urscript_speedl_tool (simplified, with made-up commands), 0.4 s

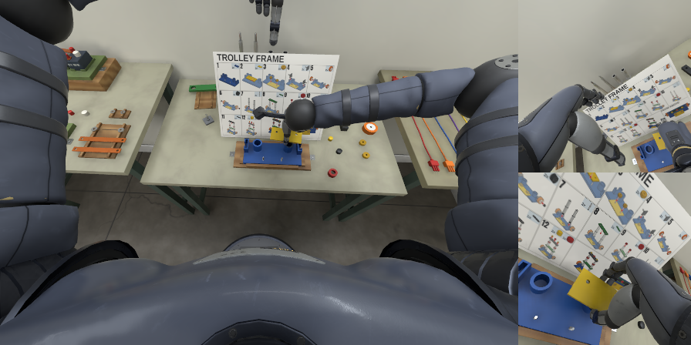R 97 502 410, 0 100 0, 16 0 99, 51, tips 15 12 124, 24 78 125, 6 78 125, -10 43 56, -22 42 51. L 27 187 443, 0 100 0, 0 0 -100, 96, tips 15 12 123, 21 -106 124, 4 -106 125, -13 -107 122, -28 -104 102. Base. Head 0 63. Camera 612, 0 89 45, 100 0 0

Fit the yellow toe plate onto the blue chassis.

right: speedl(in_tool([0.003, 0.000, 0.000, 0.00, 0.00, 0.00]), a=5)
right: rq_move(158)
right: set_thumb([0.000, 0.000, 0.000])
right: set_index([0.000, 0.000, 0.000])
right: set_middle([0.000, 0.000, 0.000])
right: set_ring([0.000, 0.000, 0.000])
right: set_little([0.000, 0.000, 0.000])
left: speedl(in_tool([-0.004, 0.001, 0.000, 0.00, 0.00, 0.00]), a=5)
left: rq_move(0)
left: set_thumb([0.000, 0.000, 0.000])
left: set_index([0.000, 0.000, 0.000])
left: set_middle([0.000, 0.000, 0.000])
left: set_ring([0.000, 0.000, 0.000])
left: set_little([0.000, 0.000, 0.000])
set_base([-0.019, 0.001, -0.150])
set_head([0.00, 0.00])
